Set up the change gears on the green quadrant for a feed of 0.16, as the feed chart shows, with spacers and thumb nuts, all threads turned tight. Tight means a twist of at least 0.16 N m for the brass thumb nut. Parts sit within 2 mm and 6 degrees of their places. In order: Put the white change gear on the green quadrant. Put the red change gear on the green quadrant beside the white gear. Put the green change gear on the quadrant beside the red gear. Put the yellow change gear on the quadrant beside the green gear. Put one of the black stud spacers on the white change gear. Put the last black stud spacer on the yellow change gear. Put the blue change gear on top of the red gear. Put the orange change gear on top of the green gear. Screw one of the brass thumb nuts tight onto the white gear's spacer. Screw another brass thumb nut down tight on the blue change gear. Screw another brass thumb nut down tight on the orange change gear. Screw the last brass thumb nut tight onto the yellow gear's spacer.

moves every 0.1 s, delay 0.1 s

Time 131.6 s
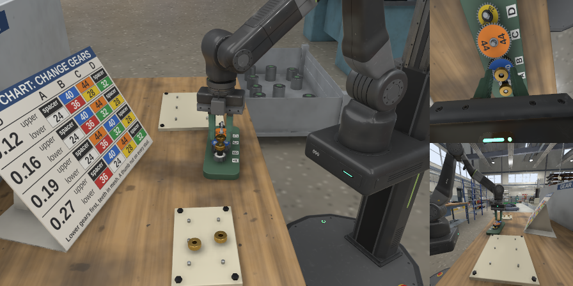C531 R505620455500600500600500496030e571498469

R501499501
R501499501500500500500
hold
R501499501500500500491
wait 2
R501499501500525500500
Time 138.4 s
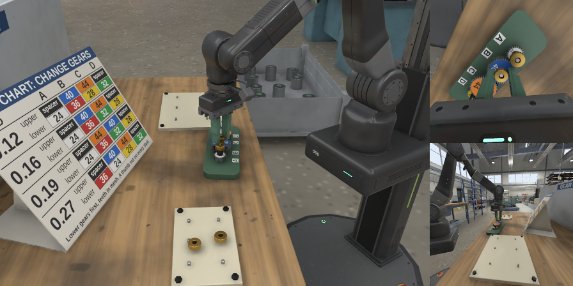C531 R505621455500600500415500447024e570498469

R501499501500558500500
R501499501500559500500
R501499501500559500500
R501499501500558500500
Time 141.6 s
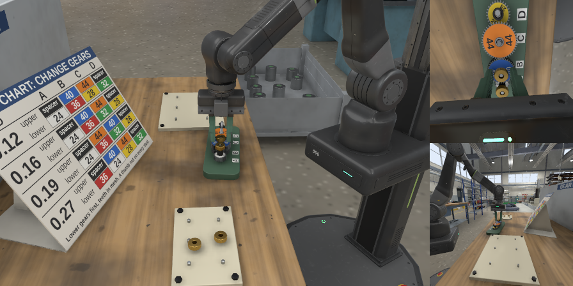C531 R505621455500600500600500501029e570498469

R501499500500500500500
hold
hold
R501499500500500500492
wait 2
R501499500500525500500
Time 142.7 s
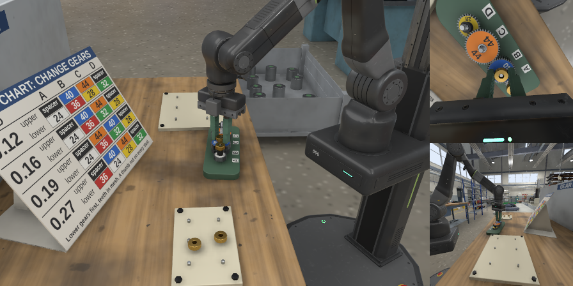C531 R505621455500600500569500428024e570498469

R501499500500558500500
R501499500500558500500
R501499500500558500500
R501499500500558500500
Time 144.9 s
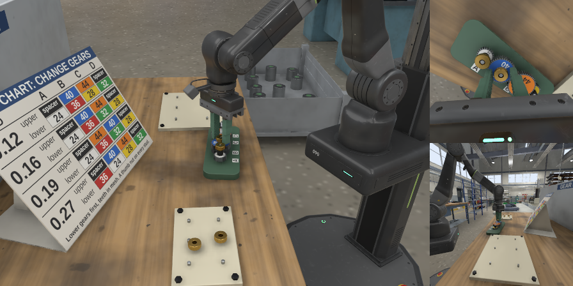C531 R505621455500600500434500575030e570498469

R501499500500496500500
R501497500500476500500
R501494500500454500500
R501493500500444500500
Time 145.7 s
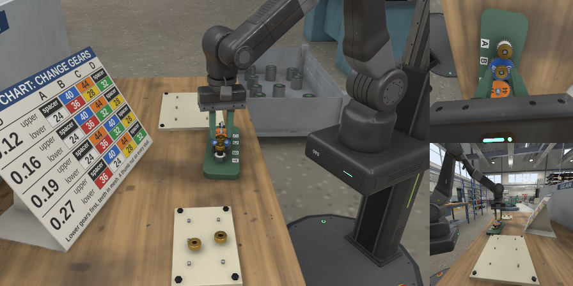C531 R505618455500600500408500460030e572497470

R501500500500442500500
R501500500500442500500
R500499500500442500500
R500499501500442500500
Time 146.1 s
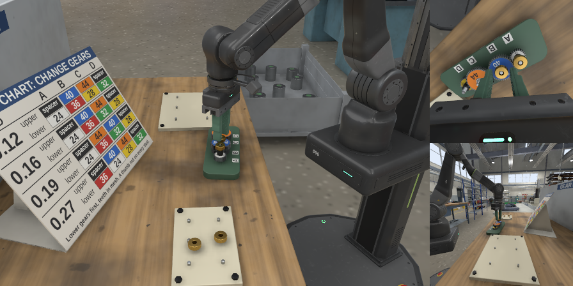C531 R505618455500600500473500404030e572497470

R501500501500442500500
R501500500500442500500
R501499500500442500500
R501500500500442500500
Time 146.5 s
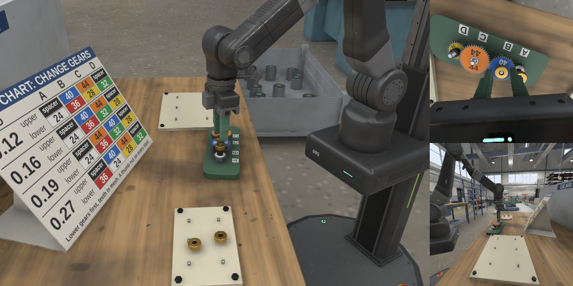C531 R505618455500600500557500418030e572497470

R501501500500442500500
R501503500500441500500
R501505501500441500500
R501505501500442500500
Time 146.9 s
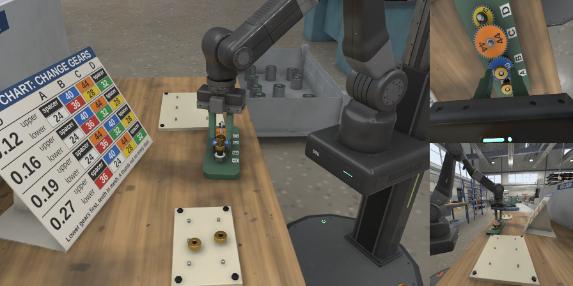C531 R505619455500600500600500493030e571498470

R501504500500446501484
R501502500500466501500
hold
hold
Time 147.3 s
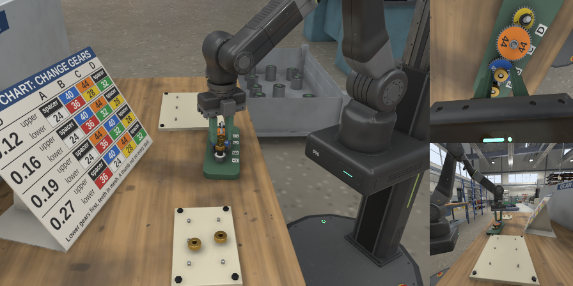C531 R505621455500600500590500544024e570498469

R501499501500500500500
hold
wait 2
R501499501500523500500
R501499501500547500500
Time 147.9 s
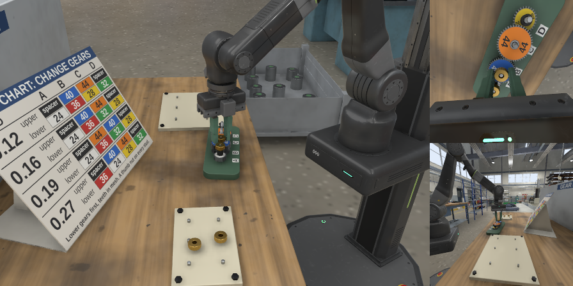C531 R505621455500600500595500531024e570498469

R501499501500555500500
R501499501500555500500
R501499501500555500500
R501499501500555500500
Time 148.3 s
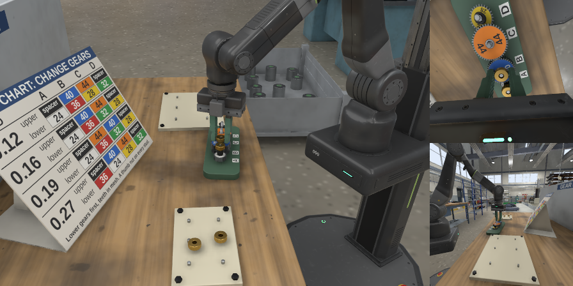C531 R505621455500600500587500450024e570498469

R501499501500555500500
R501499501500555500500
R501499501500555500500
R501499501500555500500
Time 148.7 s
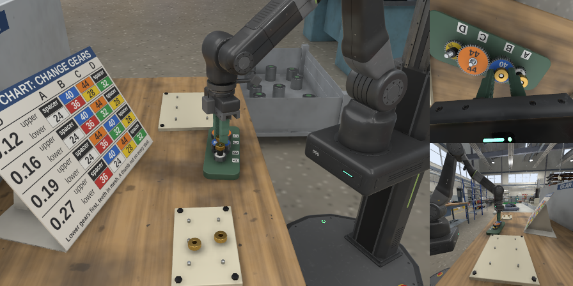C531 R505621455500600500521500402024e570498469

R501499500500555500500
R501499500500555500500
R501499500500555500500
R501499501500555500500
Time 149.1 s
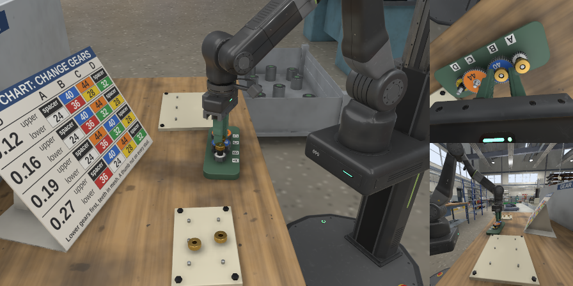C531 R505621455500600500442500419024e570498469

R501499501500555500500
R501499500500555500500
R501499500500555500500
R501499500500553500500
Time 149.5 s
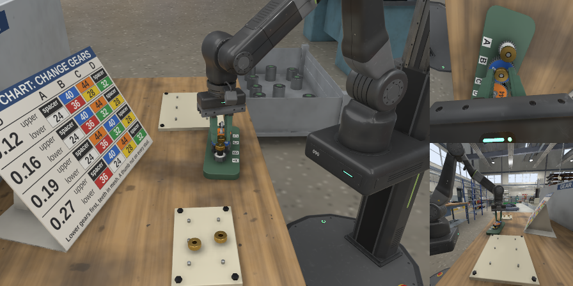C531 R505621455500600500401500489024e570498469

R501499501500540500500
R501499501500526500500
R501499500500521500500
R501499500500520500500
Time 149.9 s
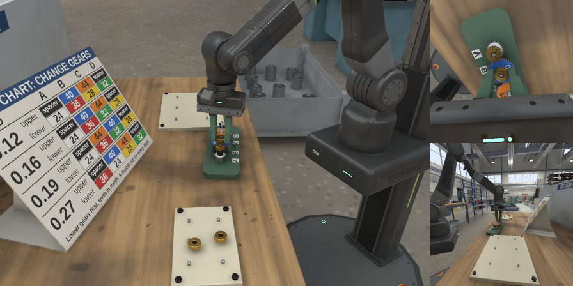C531 R505621455500600500405500531024e570498469

R501499500500519500500
R501499501500519500500
R501499500500519500500
R501499500500517501500
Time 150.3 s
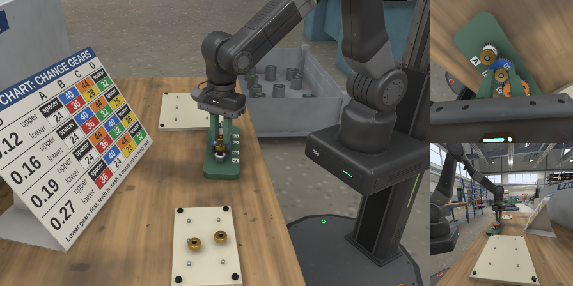C531 R505621455500600500419500559024e570498469

R501499500500510500500
R501499501500504500500
hold
hold
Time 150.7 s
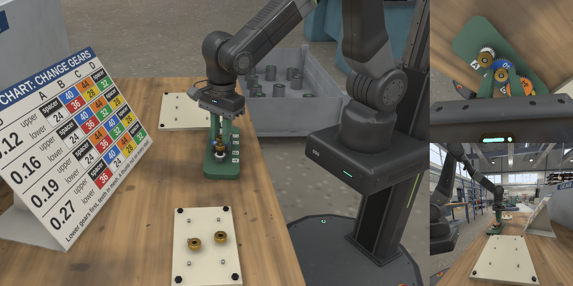C531 R505621455500600500425500566023e570498469

R501500500500502500510
R501500500500502500506
hold
R501500500500501500500
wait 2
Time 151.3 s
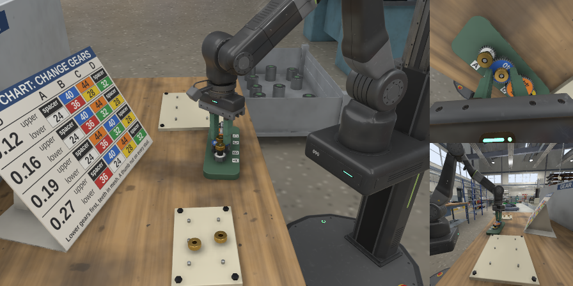C531 R505621455500600500425500566029e570498469

R501493500
R501482498
R501477486500492500505
R501481467500478500500
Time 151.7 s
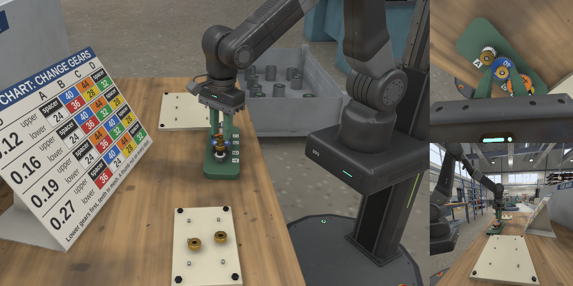C531 R505615452500600500422500563029e573497470

R500488455500465500500
R500495452500456500500
R500500453500452500500
R501501453500451500500
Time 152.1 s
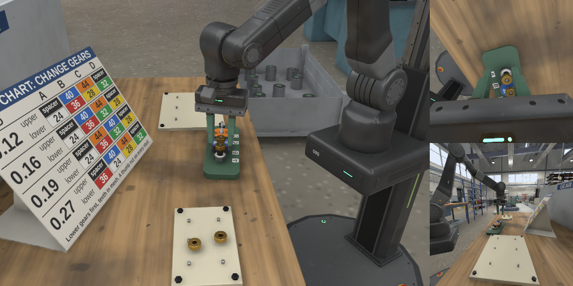C531 R505612432500600501400500505034e573499461

R501501453499451500500
R500501454499451500500
R500501454500450500500
R501501454500450500500
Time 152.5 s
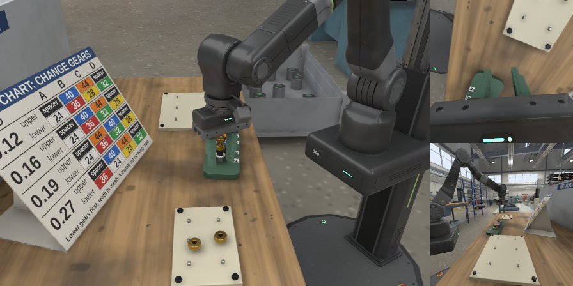C531 R504613411500600501424500435034e571504451

R501501454499451499500
R500502454499451499500
R500505454499452500500
R501509453499455500500
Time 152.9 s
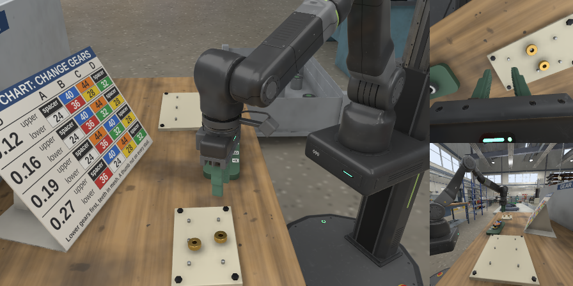C531 R504614390500600500489500401034e568511439

R501514461500467500500
R500518475500484500500
R500515488499495500500
hold
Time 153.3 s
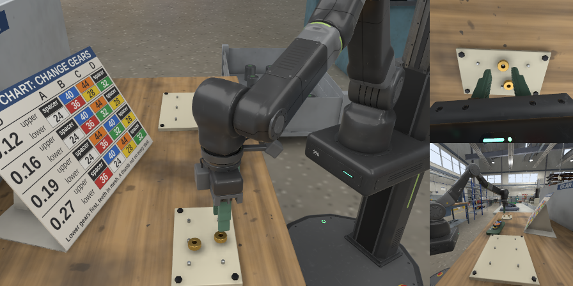C531 R504621377500600501520500402034e566518430

hold
hold
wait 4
R500499502
hold
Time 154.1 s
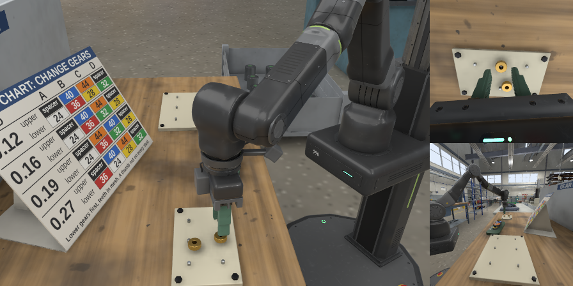C531 R504621377500600500520500402034e566518430

hold
hold
R500509500
R501518500
R501518501
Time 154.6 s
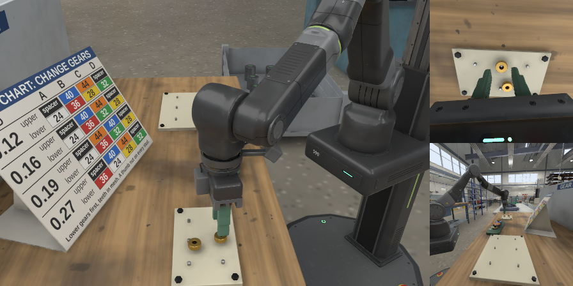C531 R504624377500600500520500402034e565520429

R500512501
R500507502
R501504501
hold
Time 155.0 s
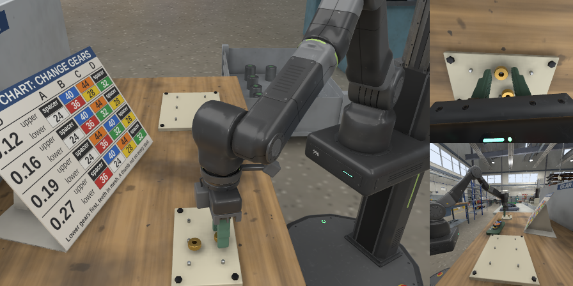C531 R504629377500600500520500402034e564521428

R501500501
R500500501500500500482
R500499501
hold
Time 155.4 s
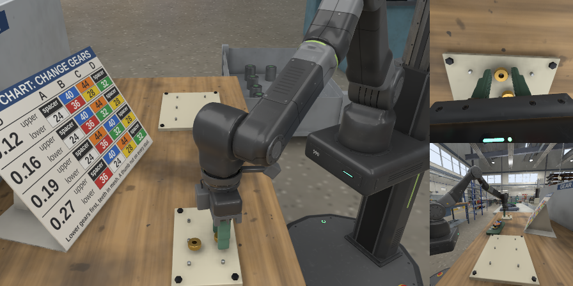C531 R504630377500600500520500402034e564522428

hold
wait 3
R500499501500500500491
hold
hold
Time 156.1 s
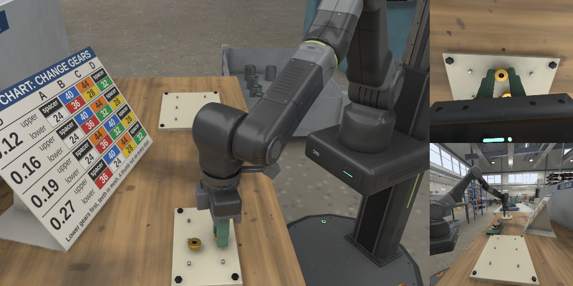C531 R504630377500600500520500402024e564522428

R501489501
R501477504500498501500
R501467516500489501500
R501463530500477500500
R500471545500464499500
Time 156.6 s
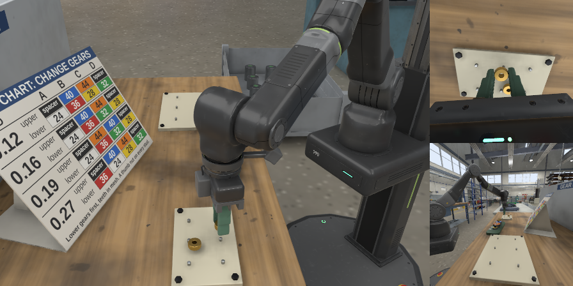C531 R504619382499600500532500405024e567514435

R501483554500454499500
R501492558500450500500
R501496559501449500500
R501498560501449500500
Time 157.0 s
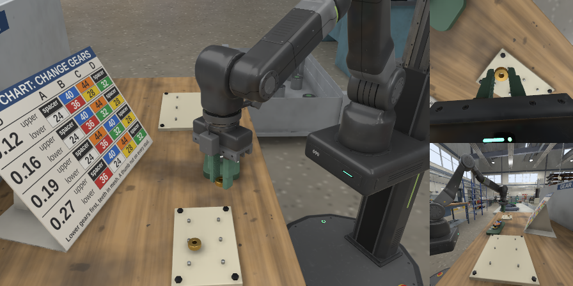C531 R505613405500600499585500448024e571504450

R500499560500449500500
R501499560500449500500
R501499559501449501500
R501499559501448501500
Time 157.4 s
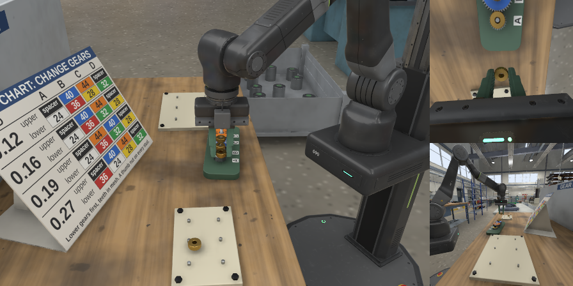C531 R505613431501600499597500522024e573498463

R501499559501449500500
R501500558500453500500
R502501556500459500500
R502503545501474500500
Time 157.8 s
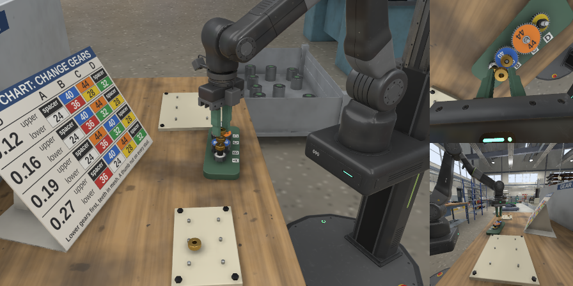C531 R505613457500600499557500582024e575495474

R501505531501489500500
R500504515
hold
hold
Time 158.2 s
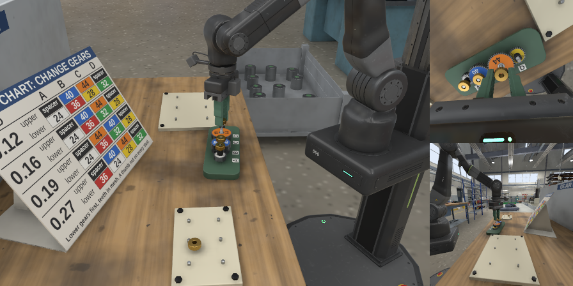C531 R505615468501600500543500590024e574495476

hold
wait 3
R501500499
hold
hold
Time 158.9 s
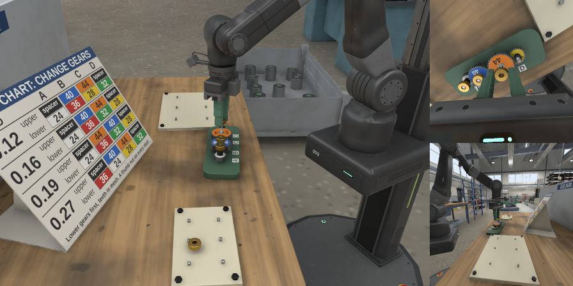C531 R505615468501600500543500590024e574495476

hold
R502501500
R502503500
R501505501
R501507501
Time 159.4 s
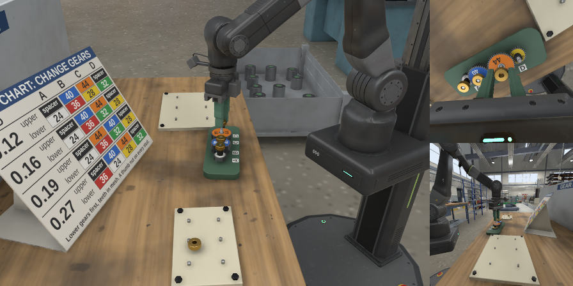C531 R506616468500600500543500590024e573496476

R501507500
R501506500
R501504500
R501502500
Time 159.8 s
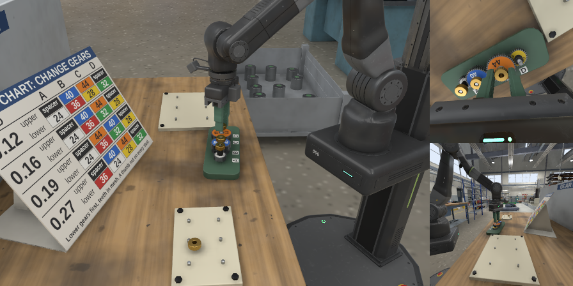C531 R506619468500600500543500590024e572496475

hold
hold
R501500500500524500500
R501501500500549500500
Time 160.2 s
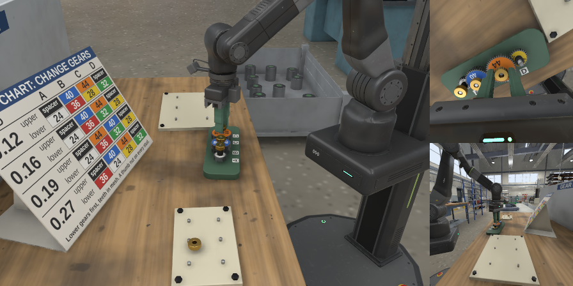C531 R506619468500600500556500583024e572496475

R501500500500557500500
R501500500500558500500
R501500500500558500500
R501500500500558500500
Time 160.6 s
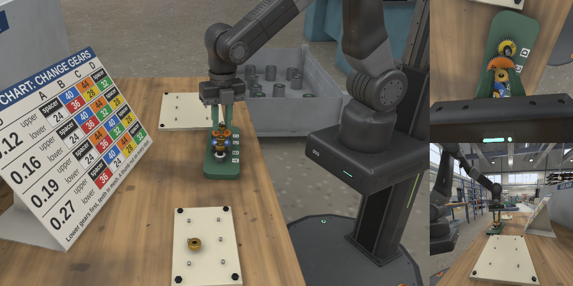C531 R505619468500600500599500510024e572496475

R501500500500558500500
R501500500500558500500
R501500500500558500500
R501500500500558500500
